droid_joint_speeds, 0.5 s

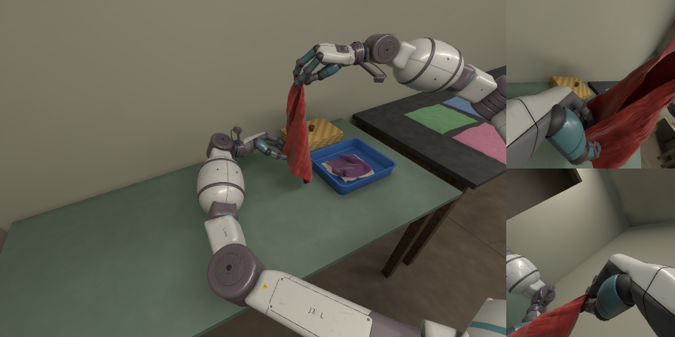R joints 139 49 -78 98 115 -28 -32, 828 -37 480, 56 51 -66, 13 73 67, 0, tips 21 50 153, 31 63 155, 6 58 153. L joints 114 29 -69 61 140 -77 5, 840 9 210, -72 -59 -37, -66 75 9, 35, tips 21 -30 153, 30 -85 155, 6 -86 154. Torso joints 281. Base. Camera 278 513 773, 64 -41 -65, -58 -82 -5

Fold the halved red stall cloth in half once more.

[0.00, 0.00, 0.00, 0.00, 0.00, 0.00, 0.00, 1.00, 0.000, 0.000, 0.000, 0.000, 0.000, 0.000, 0.000, 0.000, 0.000, 0.00, 0.00, 0.00, 0.00, 0.00, 0.00, 0.00, 0.77, 0.000, -0.007, 0.000, 0.000, 0.011, 0.001, 0.000, 0.008, 0.000, 0.000, 0.000, 0.000, 0.000]
